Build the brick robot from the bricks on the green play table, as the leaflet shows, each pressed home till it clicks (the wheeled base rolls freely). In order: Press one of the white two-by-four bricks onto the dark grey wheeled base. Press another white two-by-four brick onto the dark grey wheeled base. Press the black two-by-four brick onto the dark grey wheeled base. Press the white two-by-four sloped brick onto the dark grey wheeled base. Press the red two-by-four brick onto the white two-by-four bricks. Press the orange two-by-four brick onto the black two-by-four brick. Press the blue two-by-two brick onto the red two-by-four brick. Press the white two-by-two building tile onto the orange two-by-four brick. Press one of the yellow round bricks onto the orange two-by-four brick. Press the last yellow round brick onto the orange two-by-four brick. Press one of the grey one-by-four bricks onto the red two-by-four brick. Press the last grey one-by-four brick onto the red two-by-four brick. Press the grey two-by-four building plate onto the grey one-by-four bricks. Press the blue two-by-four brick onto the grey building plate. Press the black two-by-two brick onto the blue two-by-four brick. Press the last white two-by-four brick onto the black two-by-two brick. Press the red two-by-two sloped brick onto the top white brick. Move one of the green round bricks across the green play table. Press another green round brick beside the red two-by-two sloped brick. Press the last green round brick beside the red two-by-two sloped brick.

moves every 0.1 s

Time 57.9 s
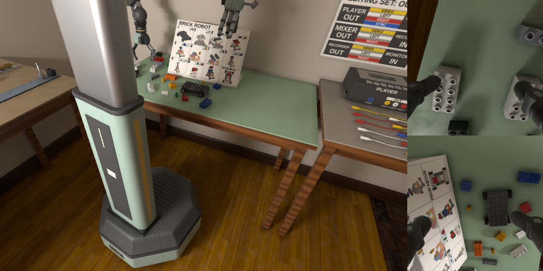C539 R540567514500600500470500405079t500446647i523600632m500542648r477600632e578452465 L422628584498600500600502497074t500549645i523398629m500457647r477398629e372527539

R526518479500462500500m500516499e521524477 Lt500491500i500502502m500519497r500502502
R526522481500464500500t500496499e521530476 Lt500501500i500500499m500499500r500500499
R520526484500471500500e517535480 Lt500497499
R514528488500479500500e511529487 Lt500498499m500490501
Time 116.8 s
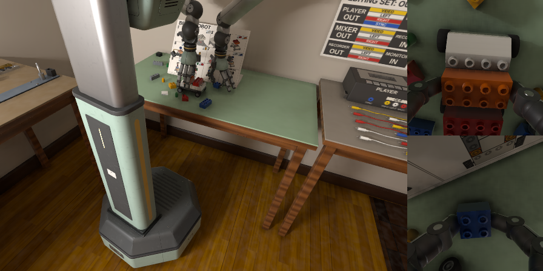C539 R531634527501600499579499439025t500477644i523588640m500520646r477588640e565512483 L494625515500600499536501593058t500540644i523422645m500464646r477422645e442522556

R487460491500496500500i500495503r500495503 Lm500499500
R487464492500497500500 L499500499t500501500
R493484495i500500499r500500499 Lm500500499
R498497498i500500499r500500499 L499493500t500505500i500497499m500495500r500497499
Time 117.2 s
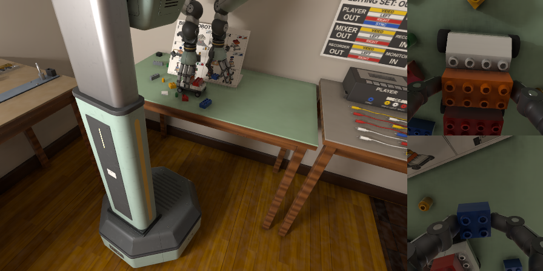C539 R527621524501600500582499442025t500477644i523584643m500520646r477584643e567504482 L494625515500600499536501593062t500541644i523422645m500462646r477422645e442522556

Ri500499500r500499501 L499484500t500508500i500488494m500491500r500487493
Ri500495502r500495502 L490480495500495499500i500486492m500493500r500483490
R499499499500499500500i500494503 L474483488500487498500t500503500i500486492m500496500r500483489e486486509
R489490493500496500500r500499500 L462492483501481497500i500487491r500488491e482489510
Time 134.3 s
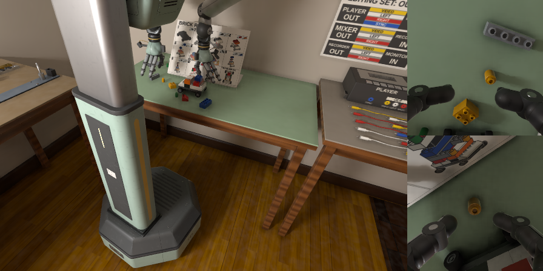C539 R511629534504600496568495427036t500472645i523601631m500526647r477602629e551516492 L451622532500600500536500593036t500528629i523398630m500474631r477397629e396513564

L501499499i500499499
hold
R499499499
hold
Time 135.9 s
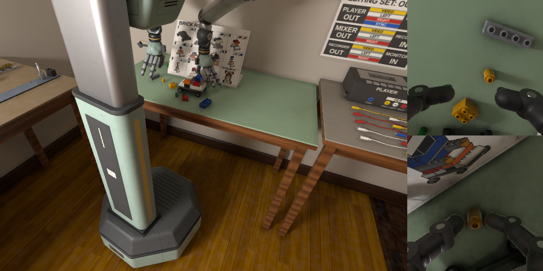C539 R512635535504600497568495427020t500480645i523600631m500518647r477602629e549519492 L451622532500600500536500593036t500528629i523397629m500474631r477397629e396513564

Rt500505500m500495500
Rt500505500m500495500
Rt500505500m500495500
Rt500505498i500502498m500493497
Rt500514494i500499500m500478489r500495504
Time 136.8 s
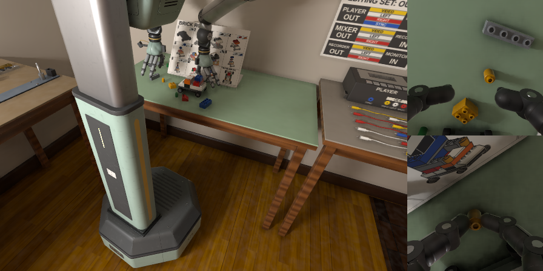C539 R512635534504600497568495427009t500486644i523593637m500513646r477596634e549519492 L451622532500600500536500593036t500528629i523397629m500474631r477397629e396513564

Ri500493504r500493505
Ri500493504m500463477r500493504
Ri500493504r500493504
Ri500493504r500493504
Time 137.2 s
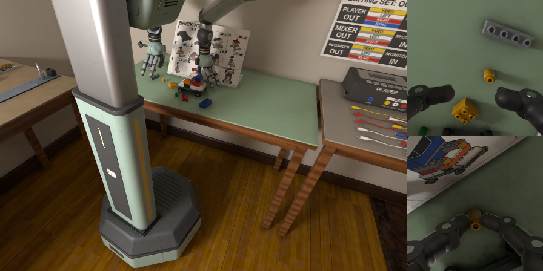C539 R512635534504600497568495427009t500486644i523586641m500512646r477588640e550519492 L451622532500600500536500593036t500528629i523397629m500474631r477397629e396513564

R500495499i500493504r500493504
R500488498i500494503r500493504
R497478496500496500500
R492466492499491500500 L500499498
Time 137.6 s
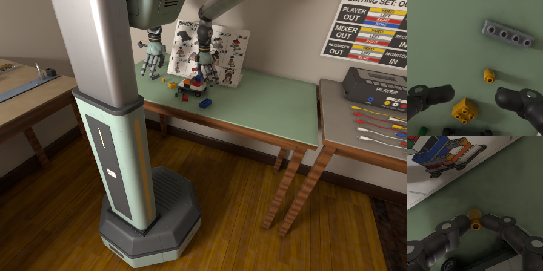C539 R512632534504600497569495428009t500486644i523579645m500512646r477581644e551516492 L451622532500600500536500593036t500528629i523397629m500474631r477397629e396513564

R486462488500484500500e502471505
R479466484500476500500
R475475481499472500500
R474483480499471500500
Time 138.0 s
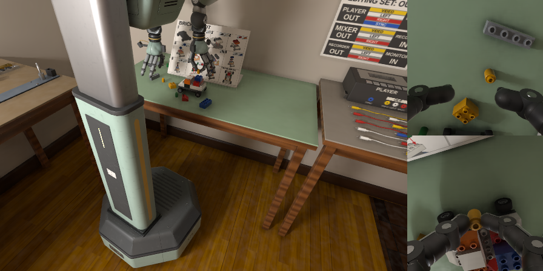C539 R505617529504600498587495450009t500486644i523578645m500512646r477580645e551504494 L451622532500600500536500593036t500528629i523397629m500474631r477397629e396513564

R476491481500472500500
R480499483500477500500
R486502488500484500500
hold
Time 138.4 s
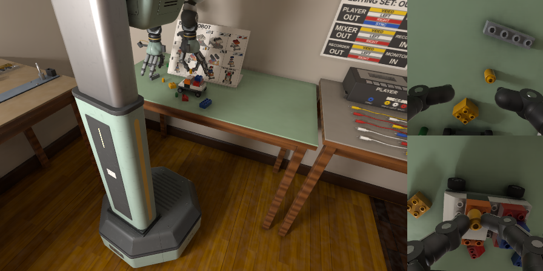C539 R494614521505600500599495489009t500486644i523578645m500512646r477580645e547502496 L451622532500600500536500593036t500528629i523397629m500474631r477397629e396513564

R500500498
R501500498
hold
R500499499500500500500
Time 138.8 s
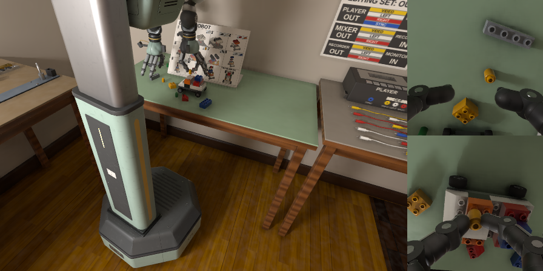C539 R494615521505600500599495490009t500486644i523578645m500512646r477580645e547502496 L451622532500600500536500593036t500528629i523397629m500474631r477397629e396513564

R500500499
R501503499
R501507499
R500505499
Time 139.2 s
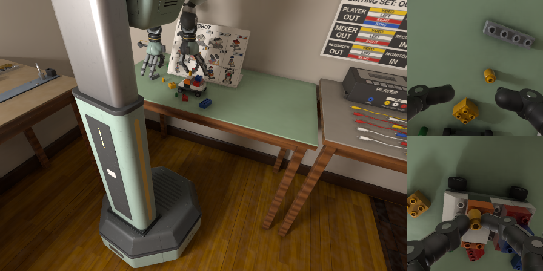C539 R494617521505600500599495490009t500486644i523578645m500512646r477580645e547503496 L451622532500600500536500593036t500528629i523397629m500474631r477397629e396513564

R500501498
R500500497
R500500498
R500501499500500499500
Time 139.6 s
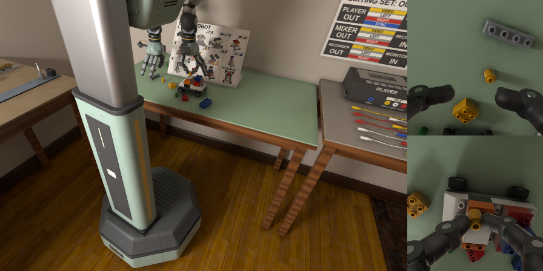C539 R494617521505600500599495490009t500486644i523578645m500512646r477580645e547503496 L451622532500600500536500593036t500528629i523397629m500474631r477397629e396513564

R500502498
R500506498
R501509497
R501507497
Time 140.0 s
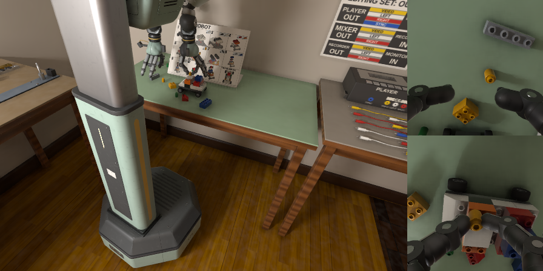C539 R494618521506600500599494490009t500487644i523578645m500513646r477580645e546504496 L451622532500600500536500593036t500528629i523397629m500474631r477397629e396513564

hold
hold
R500506497
hold
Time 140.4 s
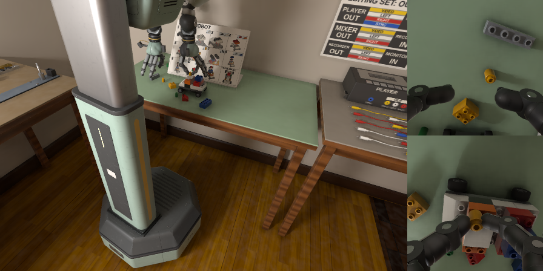C539 R494618521506600500599494490008t500487643i523578645m500513646r477580645e546504496 L451622532500600500536500593036t500528629i523397629m500474631r477397629e396513564

Lt500502503m500498503
Lt500513512m500487511
Lt500530518m500469517
Lt500538514m500461513
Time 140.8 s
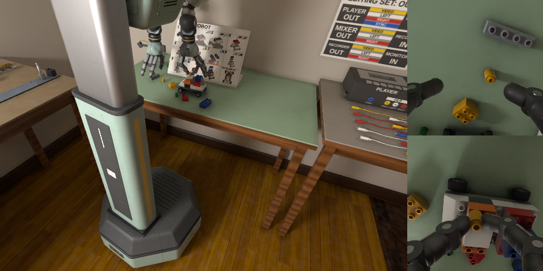C539 R494618521506600500599494490008t500487643i523578645m500513646r477580645e546504496 L451622532500600500536500593073t500544643i523397629m500453645r477397629e396513564

Lt500533507m500466506
Lt500521501m500480500
Lt500514498
Lt500507498
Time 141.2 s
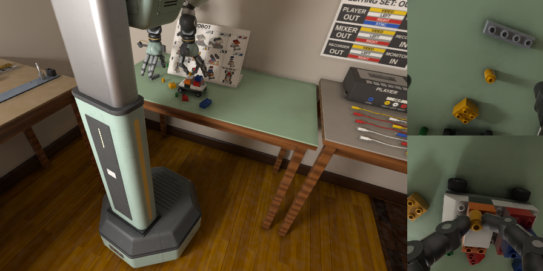C539 R494618521506600500599494490008t500487643i523578645m500513646r477580645e546504496 L451622532500600500536500593126t500573646i523397629m500426647r477397629e396513564

Rt500521490i500499500m500465479r500499500 Lt500503499
R501504497t500510496m500481492 Lt500497499m500504500
R500501498t500499500i500501500m500499500r500501500 Lt500493500m500507500
R500500498i500501500m500500501r500501500 L502498500500489500500t500490500m500510500
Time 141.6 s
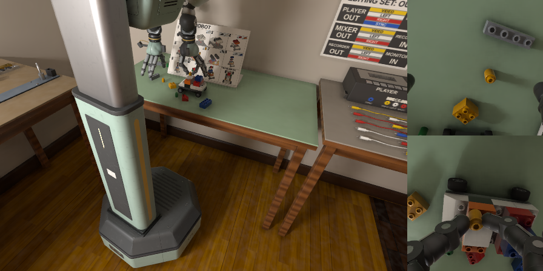C539 R494618521506600500599494490011t500485644i523579645m500514646r477580645e546504496 L451622532500600500534500594120t500570646i523397629m500432647r477397629e396513564

Rm500501500 L504496501500471499500t500490499m500510499
Rt500500499 L505497501499460499500t500491499m500510499e497501500
Rt500499500m500500499 L505499502499458499500t500493499m500510499e498502500
R500493499t500494500i500503499m500504499r500503499 L505500502500458499500t500494500m500511500e498505499
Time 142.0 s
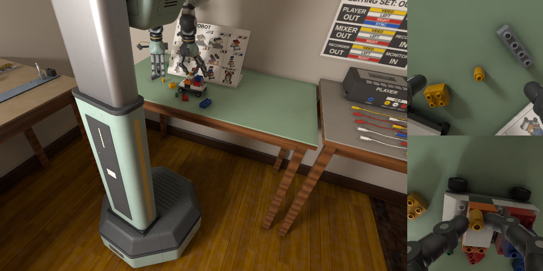C539 R494618521506600500599494490014t500484644i523579645m500516647r477580645e546504496 L453622533501600500476501597098t500560645i523397629m500444646r477397629e395514564

R500484499t500488501i500513493m500509499r500512493 L505501501499458499500t500494500m500511500e497507498
R510479489501503501500t500485501i500517490m500513500r500516490 L505503502499457498500t500493500m500512500e497506498
R527481474501507501500t500485501i500516489m500513501r500514490 L505504502499457498500t500492500m500512500
R539487464500509501500t500486501i500512491m500512501r500509493 L506505502499458499500t500492500m500512500
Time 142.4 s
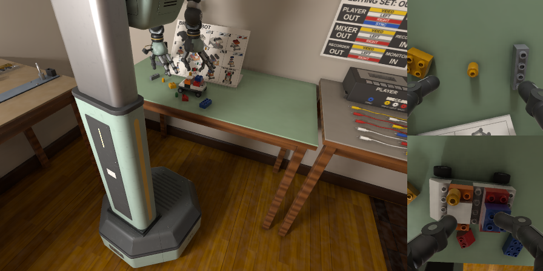C539 R502610514505600500598495483041t500470645i523596635m500529647r477595636e554499492 L455623535504600500422503562078t500553645i523397629m500458646r477397629e394517563

R544495460500511502500t500488500i500507494m500511500r500508493 L507506501498458499500t500492500m500512500
R545500458500512502500i500507494 L506510502498459499500t500491500m500512500
R544503459500511501500t500495500i500504496r500505496 L504515502498462499500t500491500m500511500
R543505459500511501500i500504496e540499454 L502513501499473499500t500491500m500505500e501508498
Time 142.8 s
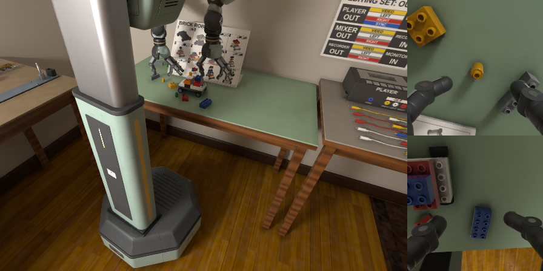C539 R521610496503600500594497466059t500461645i523600631m500537646r477602629e574498475 L458629536505600499400505508056t500544645i523397629m500471646r477397629e393523561

R542508460500511502500e538500449 L501505500500488499500t500491500m500505500e502502500
R543511460500511502500e536512438 Lt500490500
R543515460500511501500e534522430 Lt500489500
R536520465500509501500e523525436 L500499499t500499500
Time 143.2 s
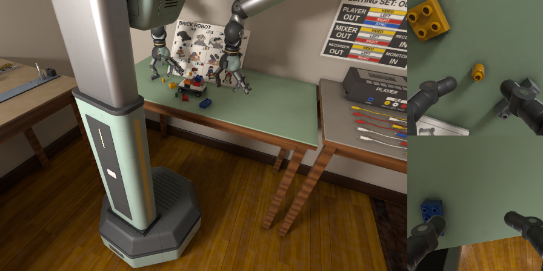C539 R539616479500600500587500451060t500461645i523599632m500538646r477603629e590503448 L458629536505600500400505503042t500534645i523397629m500474646r477397629e393524561

R526524475500507500500e512521456 Lt500493498i500503502m500512497r500503502
R515519485500504500500 Lt500498499i500499500m500500501r500501500
R505508495 Lt500495500m500498501r500499500
Lt500498500i500498499m500496501
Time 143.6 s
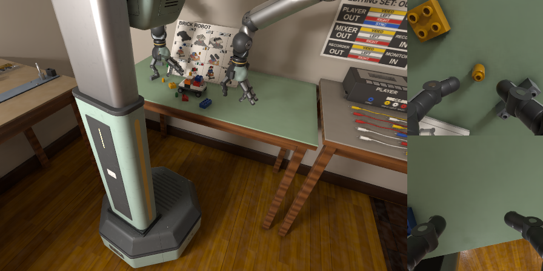C539 R545623474499600500585500447060t500461645i523599632m500538646r477603629e593508435 L458629536505600500400505503037t500531645i523397629m500476647r477398629e393523561

Lt500492499i500503503m500510497r500501501
Lt500497500i500500501m500499500r500499500
hold
Lt500501501
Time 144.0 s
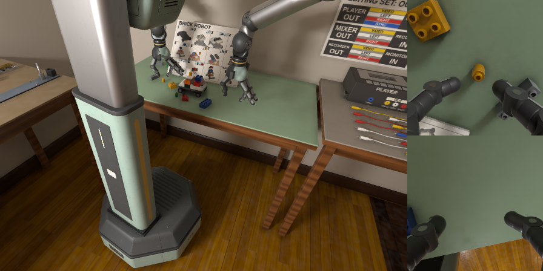C539 R545623474500600500585500447060t500461645i523599632m500538646r477603629e593508435 L458629536505600500400505503033t500527644i523398630m500476646r477397629e393523561

R498499501
hold
hold
L499501499m500501500
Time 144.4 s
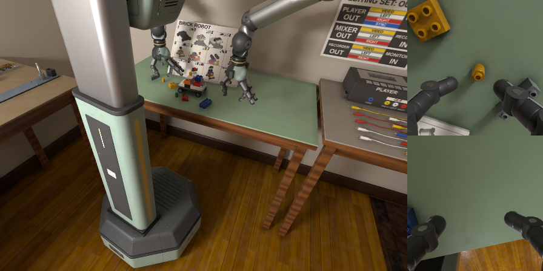C539 R545622474500600500585500447060t500461645i523599632m500538646r477603629e593508436 L458629536505600500400505503036t500528645i523398630m500475647r477397629e393523561

L499506499t500496500m500504500
L498512499t500495500m500505500
L498514499t500495500m500505500
L498512499t500495500m500505500
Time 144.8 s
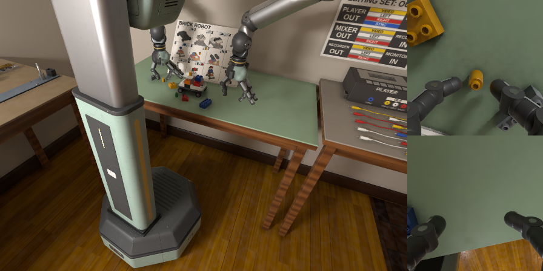C539 R545622474500600500585500447060t500461645i523599632m500538646r477603629e593509436 L458635536505600500400505503027t500524645i523398630m500479647r477397629e393526561

Lt500495500m500505500
Lt500495500m500505500
Lt500495500m500505500
L500500500t500495500m500505500
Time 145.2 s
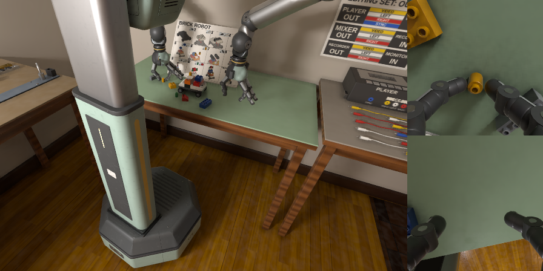C539 R545622474500600500585500447060t500461645i523599632m500538646r477603629e593509436 L458635536505600500400505503016t500519645i523398630m500485647r477397629e393527560

Lt500495500m500505500
Lt500495500m500505500
Lt500495498m500508497r500501501
Lt500486493i500502502m500522488r500504504
L499498499t500478488i500505504m500534479r500506505
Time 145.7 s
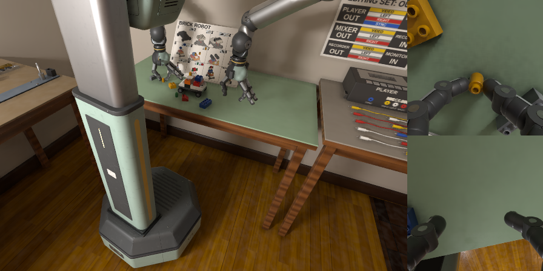C539 R545622474500600500585500447060t500461645i523599632m500538646r477603629e593509436 L458635536505600500400505503011t500516645i523398630m500487647r477397629e394527560

L499492499t500477488i500508507m500534479r500506505
L501483498t500477488i500507506m500534478r500506505
L506467494500503500500i500506505m500535478r500506505
L513454489500507500500i500506504r500506505
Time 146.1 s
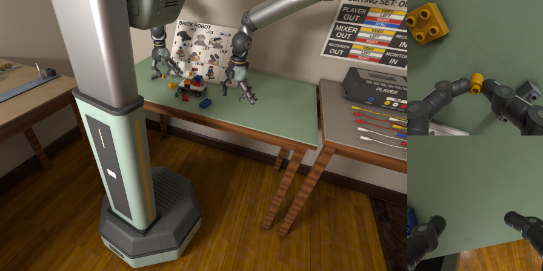C539 R545622474500600500585500447060t500461645i523599632m500538646r477603629e593509436 L458630535505600500400505503009t500515644i523405636m500488646r477404635e394523561

L523454481500512500500r500506504e531480509
L533461474500516501500e550475511
L539472469500519501500i500504502r500503502e563477506
L542480466500521501500i500505503r500504503e570474500
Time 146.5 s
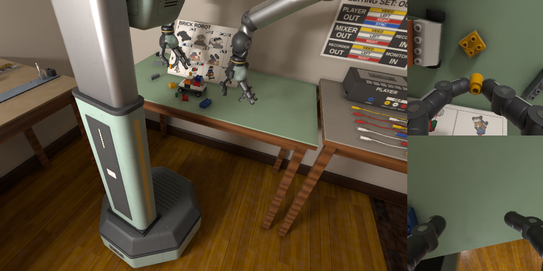C539 R545622474500600500585500447060t500461645i523599632m500538646r477603629e593509436 L470612526506600499403506523009t500515644i523411640m500488646r477411639e413513565

L542491465500522501500e568483493
L540501467500521500500i500505503r500502501e558498487
L531513474499516500500r500499499
L519519484500510499500
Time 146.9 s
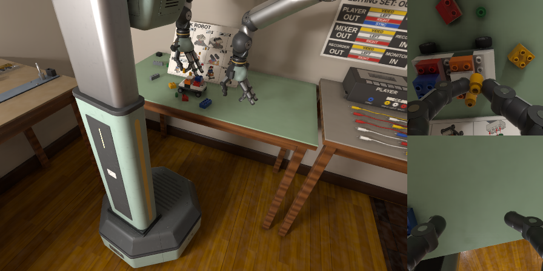C539 R545623474500600500585500447060t500461645i523599632m500538646r477603629e593509436 L489611511503600497416504554009t500515644i523417643m500488646r477415643e438511560

L507514493500505499500
hold
hold
hold
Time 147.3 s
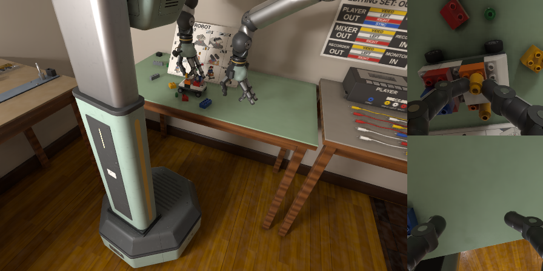C539 R545622474500600500585500447060t500461645i523599632m500538646r477603629e593509436 L491615509504600497419505558009t500515644i523418644m500488646r477416643e441514559

hold
hold
hold
L498499500
hold
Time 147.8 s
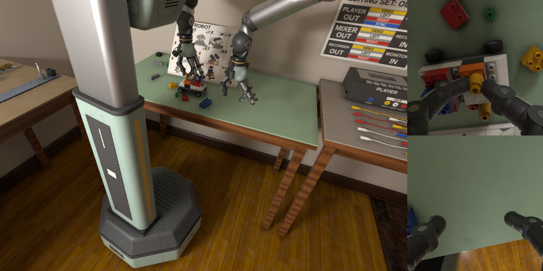C539 R545622474500600500585500447060t500461645i523599632m500538646r477603629e593509436 L491615509504600497419505558009t500515644i523418644m500488646r477416643e441514559

hold
hold
L498500501499500499500
L498501501498500499500
L498502500
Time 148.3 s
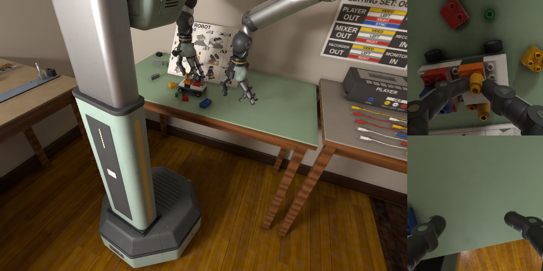C539 R545623474500600500585500447060t500461645i523599632m500538646r477603629e593509436 L491615510505600496419507558009t500515644i523418644m500488646r477416643e439514559

L498502500
L499501500
hold
hold
hold
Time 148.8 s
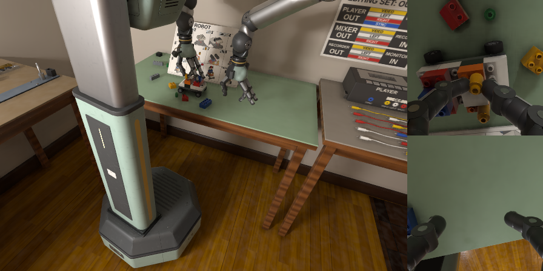C539 R545622474500600500585500447060t500461645i523599632m500538646r477603629e593509436 L491616510505600495419507558009t500515644i523418644m500488646r477416643e439515559

L499502500
L499504500
L499503500
L500500500
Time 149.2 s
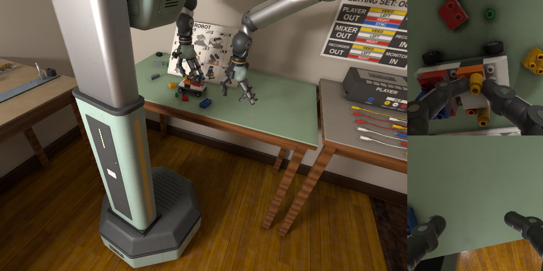C539 R545622474500600500585500447060t500461645i523599632m500538646r477603629e593509436 L491617510505600495419507558009t500515644i523418644m500488646r477416643e439515559

L500500500
hold
L499501500
L498503500
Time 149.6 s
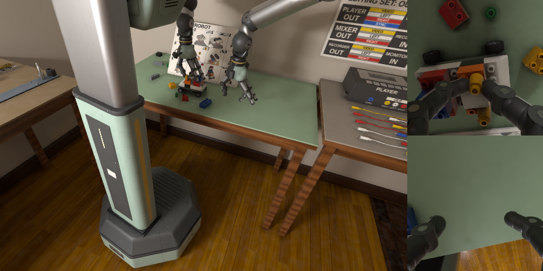C539 R545622474500600500585500447060t500461645i523599632m500538646r477603629e593509436 L491617510505600495419507558009t500514644i523418644m500488646r477416643e439516559

L498507500
L497510500
L496510500
hold
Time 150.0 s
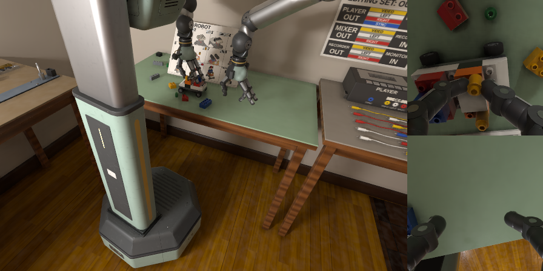C539 R545622474500600500585500447060t500461645i523599632m500538646r477603629e593509436 L491619510505600495419507558008t500514643i523418644m500488646r477416643e438517559

hold
hold
hold
L498503500t500489495m500520491r500498499
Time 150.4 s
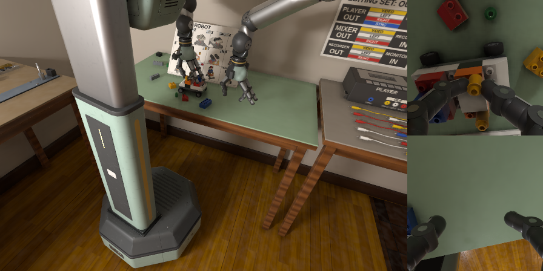C539 R545623474500600500585500447060t500461645i523599632m500538646r477603629e593509436 L491619510505600495419507558008t500514643i523418644m500488646r477416643e438517559

L499500500t500501500m500501500r500499500
Lm500500501
Lm500499500
Lt500501500
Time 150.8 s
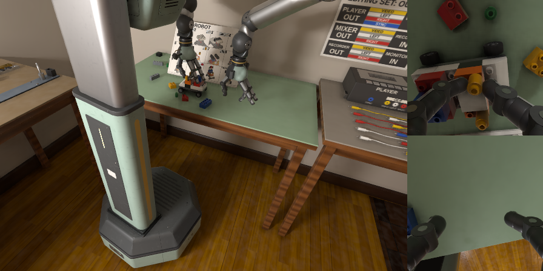C539 R545623474500600500585500447060t500461645i523599632m500538646r477603629e593509436 L491619510505600495419507558012t500516643i523418644m500486647r477415643e438517559

L499499500i500499499m500499500
L499490500t500506500i500495497m500494499r500496498
L496481501t500512501i500488493m500489500r500489493
L482479511t500513501i500487491m500489500r500487491
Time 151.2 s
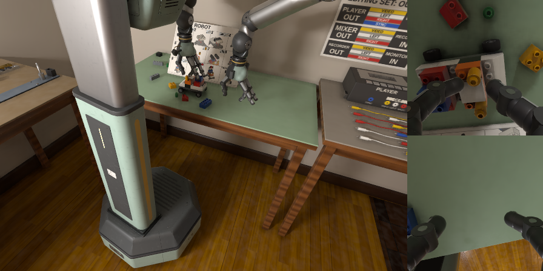C539 R545623474500600500585500447060t500461645i523599632m500538646r477603629e593509436 L490613511505600495419507558026t500522644i523411640m500479646r477410639e438514560

L466481522t500508501i500486490r500492494e462481514
L457488528i500491493m500497500e450483514
L454496530501500500500i500491493r500494495e446490510
L453503530i500496497r500494494e443494506
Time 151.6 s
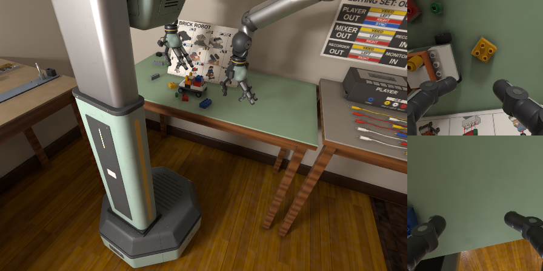C539 R545622474500600500585500447060t500461645i523599632m500538646r477603629e593509436 L472610524505600496419506558036t500528645i523400631m500474646r477402633e417508566

L454506530i500497497r500494495
L454511530
L456516529501499501500i500498498
L459523527i500496497
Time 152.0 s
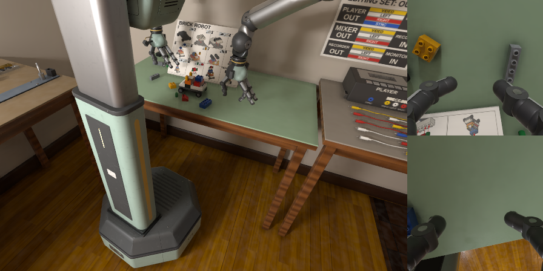C539 R545622474500600500585500447060t500461645i523599632m500538646r477603629e593508436 L452615537504600497418506557036t500528645i523400632m500474646r477397629e392507564

L464530523
L475533516i500498498e481510493
L487530508
L495518503
